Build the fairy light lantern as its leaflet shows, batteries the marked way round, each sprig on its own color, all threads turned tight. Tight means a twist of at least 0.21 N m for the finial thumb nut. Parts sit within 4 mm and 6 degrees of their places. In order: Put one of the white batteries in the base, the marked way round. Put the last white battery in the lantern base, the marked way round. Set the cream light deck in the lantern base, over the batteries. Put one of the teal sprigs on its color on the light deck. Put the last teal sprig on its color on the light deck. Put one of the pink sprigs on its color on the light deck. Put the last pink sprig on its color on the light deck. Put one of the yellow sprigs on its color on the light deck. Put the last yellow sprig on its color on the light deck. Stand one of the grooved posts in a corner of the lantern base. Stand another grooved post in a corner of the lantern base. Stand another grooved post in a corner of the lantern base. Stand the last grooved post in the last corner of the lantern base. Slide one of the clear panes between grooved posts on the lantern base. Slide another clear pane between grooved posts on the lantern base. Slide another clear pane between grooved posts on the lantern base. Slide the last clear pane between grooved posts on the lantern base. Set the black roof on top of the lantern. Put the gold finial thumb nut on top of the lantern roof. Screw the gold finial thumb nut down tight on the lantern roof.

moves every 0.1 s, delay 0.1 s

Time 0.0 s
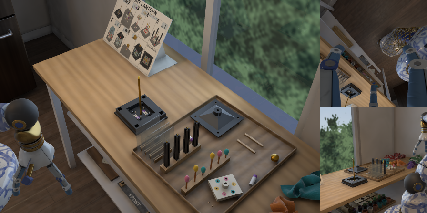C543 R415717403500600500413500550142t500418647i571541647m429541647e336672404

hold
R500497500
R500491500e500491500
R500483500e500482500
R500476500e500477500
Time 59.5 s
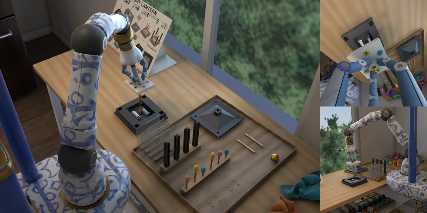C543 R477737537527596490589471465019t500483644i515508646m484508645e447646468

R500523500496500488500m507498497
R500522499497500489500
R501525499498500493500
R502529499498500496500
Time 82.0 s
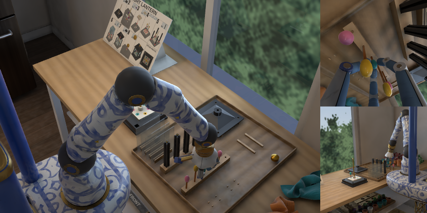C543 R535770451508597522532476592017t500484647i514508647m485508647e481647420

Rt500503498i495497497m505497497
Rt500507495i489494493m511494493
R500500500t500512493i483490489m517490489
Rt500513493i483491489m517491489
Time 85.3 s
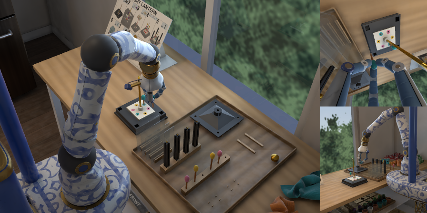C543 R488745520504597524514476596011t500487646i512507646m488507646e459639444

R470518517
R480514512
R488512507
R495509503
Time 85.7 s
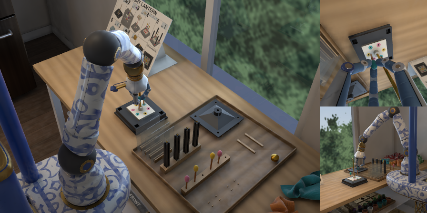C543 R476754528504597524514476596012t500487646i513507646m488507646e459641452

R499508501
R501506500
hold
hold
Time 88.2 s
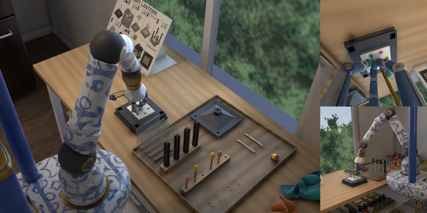C543 R474765528504597524514475596013t500487646i513508647m487508647e461645458

Rt500503498
Rt500502499i494498497m506498497
Rt500501499i498499499m502499499
Rt500499500i501500500m499500500
Ri501501500m499501500
Rt500498500i501501500m498501500
Rt500497500i502501500m498501500
Rt500495500i504502500m496502500
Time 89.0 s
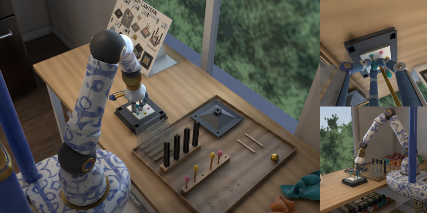C543 R474765528504597524514476596018t500484646i515509647m485509647e461645458

Rt500495501
Rm498501500
hold
hold
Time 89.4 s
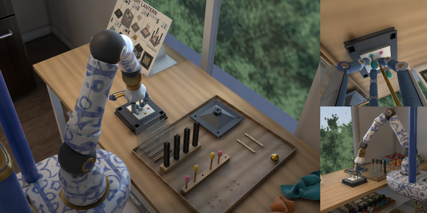C543 R474765528504597524514476596025t500480647i518511647m482510647e461645458

hold
hold
hold
R500499500
R500495500
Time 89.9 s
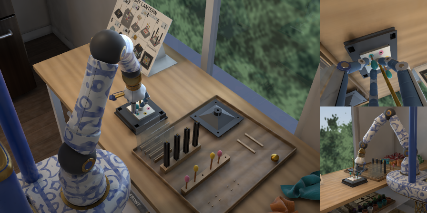C543 R474765528504597524514476596026t500480647i518511647m482510647e461645458

R500491500t500498500i501500500m499501500
R500488500
R501487499t500499500
R507487496
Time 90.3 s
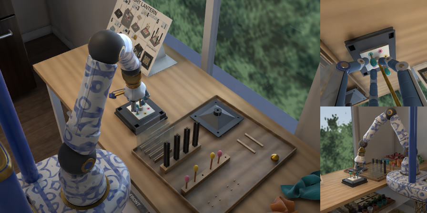C543 R474761528504597524514475596028t500478647i519511647m481511647e460643455

R514487493499499500500
R523483489498498499500
R530478484498498498500
R535475479497497497500
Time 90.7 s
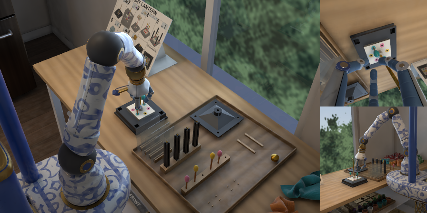C543 R481754524504597523512477597028t500478647i519511647m481511647e460641449

R537475475496496496500
R539476473495496496500
R539477471494496496500
R540480469494496496500
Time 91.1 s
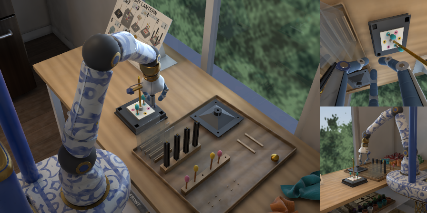C543 R495745515507598519507481598028t500478647i519511647m481511647e459639443

R540483468494496496500
R540486467494495496500
R540489467494495496500
R541493466494495496500
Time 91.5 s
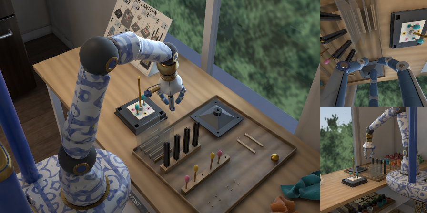C543 R513737499512599510498490599028t500478647i519511647m481511647e459638437

R541496465493496496500e512503492
R540500465493496496500
R540504465494496496500
R539509466494495496500
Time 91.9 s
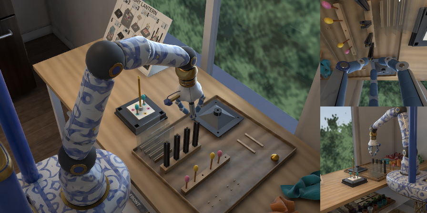C543 R528736486516599503492498600028t500478647i519511647m481511647e463639435

R539514466494496496500
R535522469495496497500
R531528472495496497500
R523531480496497497500
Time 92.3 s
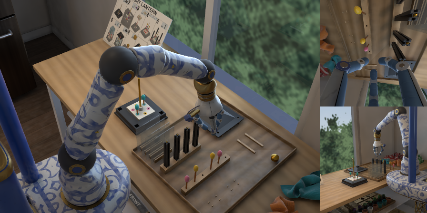C543 R544742471520598497486506599028t500478647i519511647m481511647e472642434

R514530488497498497500
R506523495498499498500
R502515499
R500507500499500499500
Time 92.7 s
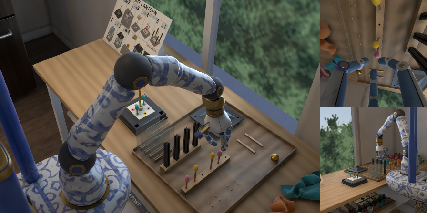C543 R551753465522597493483511598028t500478647i519511647m481511647e480647434

hold
hold
hold
R500505501
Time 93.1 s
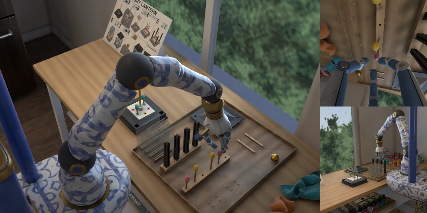C543 R551755465523597492483512598028t500478647i519511647m481511647e480647435

R499511501
R499516501
R500518501
R500517500
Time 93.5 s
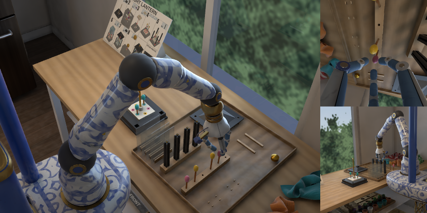C543 R551760465523597492483512598028t500478647i519511647m481511647e482649436

R500513500
R500507500
hold
hold
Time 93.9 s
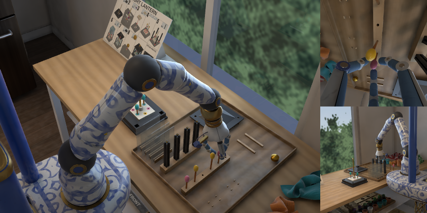C543 R551765465523597492483512598028t500478647i519511647m481511647e485651438

Rt500503500i497498500m503498500
Rt500505500i495497500m505497500
Rt500505500
Rt500505500i495497500m505497500
Rt500505500i495497500m505497500
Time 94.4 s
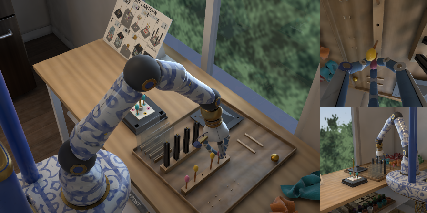C543 R551765465523597492483512598018t500483647i515509647m485509647e485651438

Rt500505500i495497500m505497500
Rt500501499i498499499m502499499
Rt500506497i492495495m508495495
Rt500510494i486492491m514492491
Rt500514493i483490489m517490489
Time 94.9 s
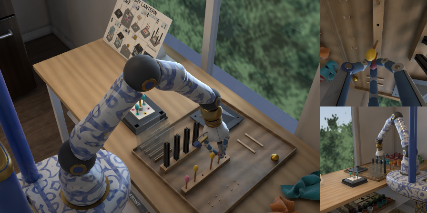C543 R551765465523597492483512598013t500485647i512507647m487507647e485651438

hold
hold
R500495500
R500489500
R500482500
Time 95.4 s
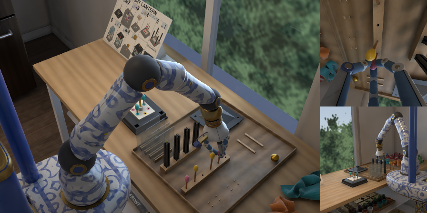C543 R551764465523597492483512598011t500486646i511507646m488507646e484650437

R500477500
R499470502
R498463507
R495456514
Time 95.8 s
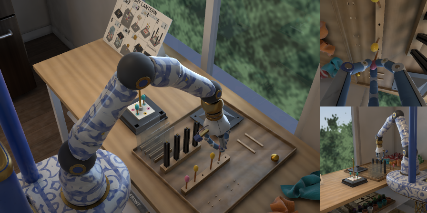C543 R551755465523597492483512598011t500486646i511507646m489507646e480647436

R492453520
R487454526
R483458530
R478463533499499500500
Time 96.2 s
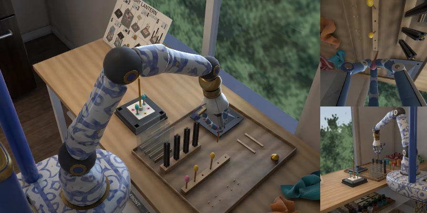C543 R548736473523597492483512598011t500486646i511507646m489507646e472643436

R474467535
R470472536500499501500
R466477535500498501500
R462482534500497501500
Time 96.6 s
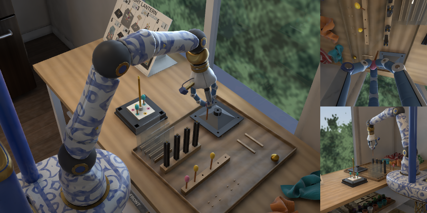C543 R537721488524597492482513597011t500486646i511507646m489507646e465640439

R458486533
R456491531500498501500
R455496529500497500500
R453500528501497500500
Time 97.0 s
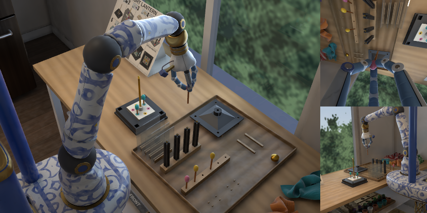C543 R520715502523597492478513597011t500486646i511507646m489507646e459639442

R451502526501497501500i485490490m515490490
R451506524500497501500
R452509523500497501500
R451512522500497501500
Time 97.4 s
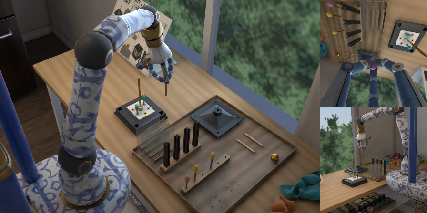C543 R498717515524597494474512596011t500486646i511506646m488507646e454638445

R451515521500497501500e499502510
R453518520501497500500e501504513
R456522520501497500500
R462526522501497501500
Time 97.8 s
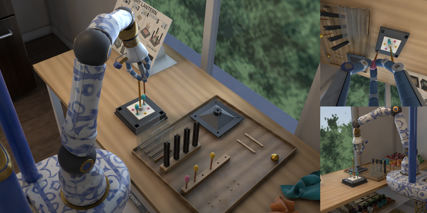C543 R478724524525597495470512595011t500486646i511506646m488507646e453640451

R470531523
R486536521500498501500
R498541518
R504540512501498500500
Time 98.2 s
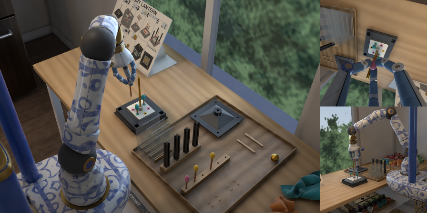C543 R468736533524597496467512594011t500486646i511506646m488507646e456644460

R505535505501498500500
R503524501
R502514500
R501507500
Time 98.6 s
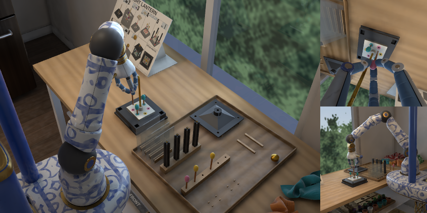C543 R469751536524597497465512593011t500486646i511506646m488507646e460650468

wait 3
R500500500
hold
Rt500513493i485490491m514490491
hold
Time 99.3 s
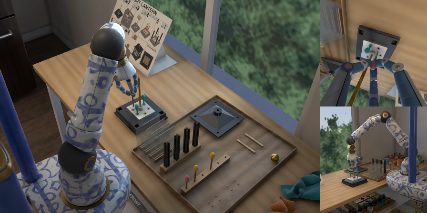C543 R469752536524597497465511593011t500486646i511506646m488507646e460650468

R500500499
R499503498
R499506497
R499508497
R499509498
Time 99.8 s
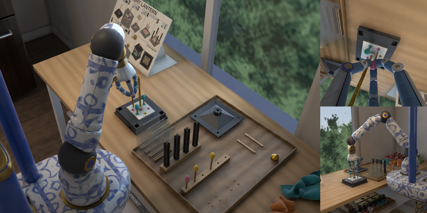C543 R469753535524597497465511593011t500486646i511506646m488506646e460650468

R499509499
R499507500
R500504500
hold
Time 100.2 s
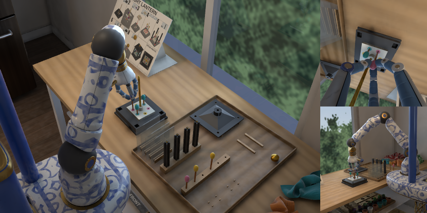C543 R469757535524597497465512593011t500486646i511506646m488506646e460651470

hold
hold
R500502501t500511494i489491493m512492493
R500504502t500509495i491492494m509494495
R501505502t500508496i492493496m508495496
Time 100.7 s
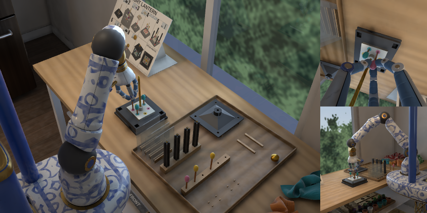C543 R469758535524597497465511593011t500486646i511506646m488506646e460651470

R500504501i493495497m506495497
R500503500t500507497i494495497m506496497
Rm505496497
Rt500506497i495496497
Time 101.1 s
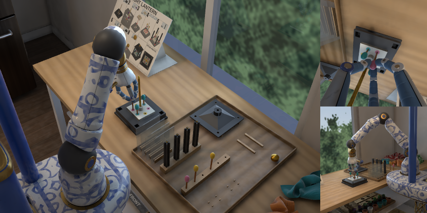C543 R469759536524597497465511593012t500486646i512506647m488507647e461652471

hold
Rt500505498i497497498m504497498
Rt500502500i499499500m501499500
Rt500499500i501500500m499500500
Rt500499500i501501500m499501500
Rt500498500i502501500m498501500
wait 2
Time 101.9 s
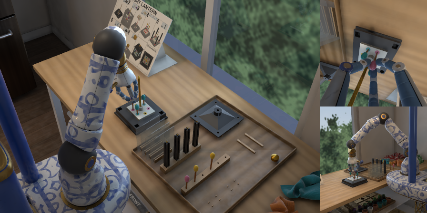C543 R469760536524597497465511593016t500484647i513507647m486508647e461652471

Ri502501500m499501500
hold
Ri501501500
Rt500498500i502502500m498501500
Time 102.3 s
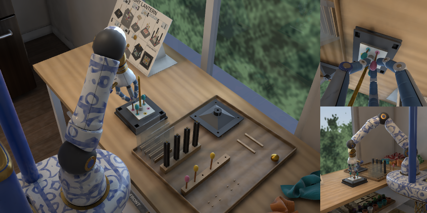C543 R469760536524597497465511593019t500483647i515508647m485508647e461652471

Rt500496500i503502500m497502500
hold
hold
hold
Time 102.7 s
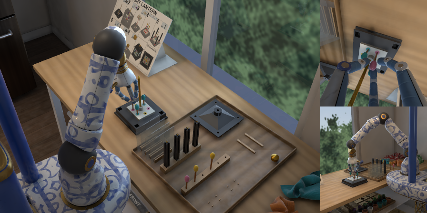C543 R469760536524597497465511593025t500480647i518510647m482510647e461652471

hold
hold
hold
hold
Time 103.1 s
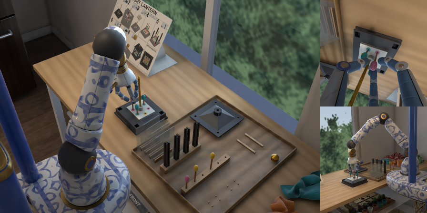C543 R469760536524597497465511593026t500479647i518510647m482511647e461652471

hold
R500495500
R500489500t500499500i501501500m499500500
R500481500500501500500
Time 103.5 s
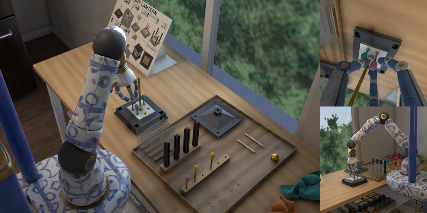C543 R469759536524597497465511593026t500479647i518510647m482511647e461652471

R500475500500502501500
R501465501501504502500
R502457501501506502500
R504450502501507503500
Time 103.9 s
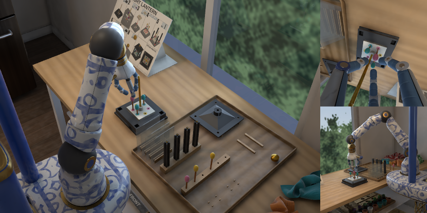C543 R469748536523597497468510594028t500478647i519511647m481511647e459648466

R507449504501508504500
R513455503501509504500
R519464500500508503500
R526478493500508503500
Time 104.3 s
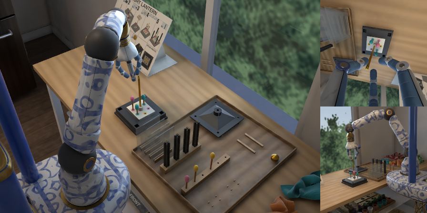C543 R473726537517598497479507598028t500478647i519511647m481511647e458644460

R531492484500508503500
R535502472500509503500
R535507464500510503500
R533509458500511504500
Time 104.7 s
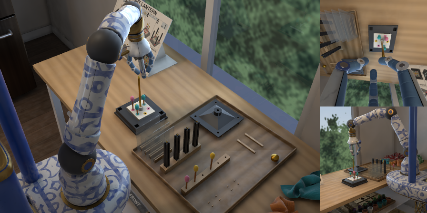C543 R484723530513599496490506599028t500478647i519511647m481511647e460643455

R531510456500512504500
R529509454500512504500
R526509452500512505500
R525508451499512505500
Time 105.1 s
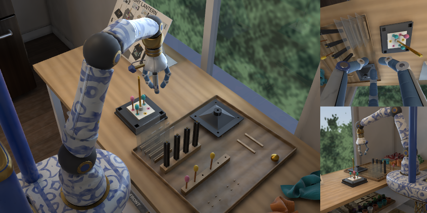C543 R498728509505600495508504600028t500478647i519511647m481511647e458639443

R524508451499511504500
R522508451498511504500
R520508450498512504500
R519509449498512504500
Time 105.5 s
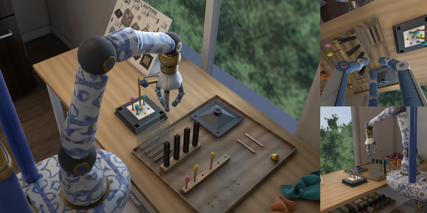C543 R506731491499600494522506597028t500478647i519511647m481511647e457637438

R518509449498511504500
R517510449498510504500
R516512449498510503500
R515514449498510503500
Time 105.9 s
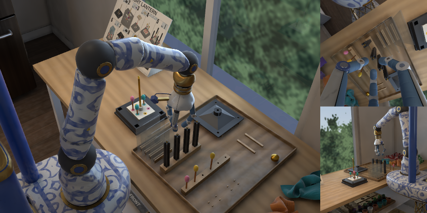C543 R514736466490599493539510592028t500478647i519511647m481511647e458637432

R513516450497510503500e512503488
R511521452497509503500
R509526456498508503500
R507529467498506502500
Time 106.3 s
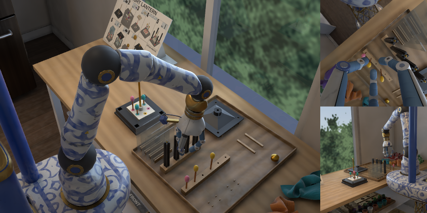C543 R518742448485599493550514586028t500478647i519511647m481511647e462638428

R504528478498504501500
R502522489
R500514496
R500506499
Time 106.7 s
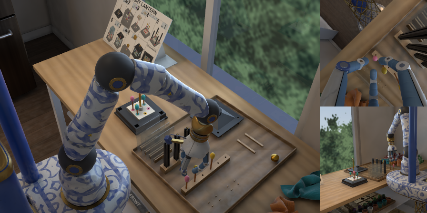C543 R520754437482598492555517582028t500478647i519511647m481511647e470641426

R500502500
hold
R500500500
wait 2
R500505500
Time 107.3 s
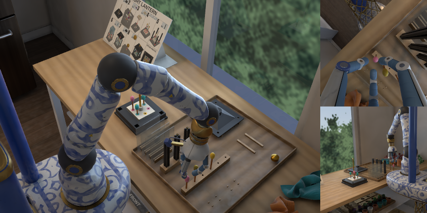C543 R520755437483598492555517582028t500478647i519511647m481511647e470641426

R500510501500500499500
R500515501
R500518501
R500517501500501500500
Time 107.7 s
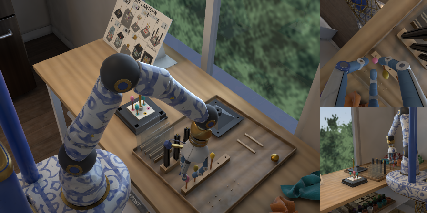C543 R520760437483598492555516582028t500478647i519511647m481511647e474643427

R500513501
R500507500
hold
hold
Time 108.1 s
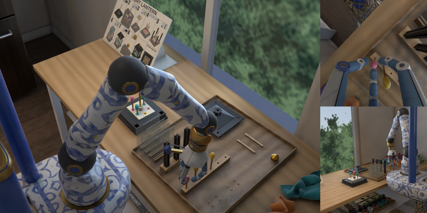C543 R520765438483598492555516582028t500478647i519511647m481511647e476644427

Rt500503500i497498500m503499500
Rt500506500i495497500m505497500
Rm505497500
Rt500506500i495497500m505497500
Rt500506500i495497500m506497500
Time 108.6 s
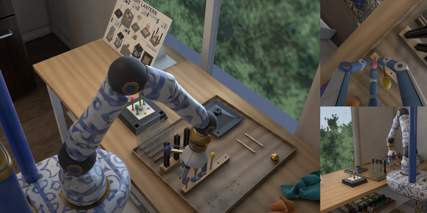C543 R520765437483598492555516582019t500483647i516509647m484509647e476644427

Rt500506500i495497500m506497500
Rt500503499i496498498m504498498
Rt500507496i490494494m510494494
Rt500512493i484491490m515491490
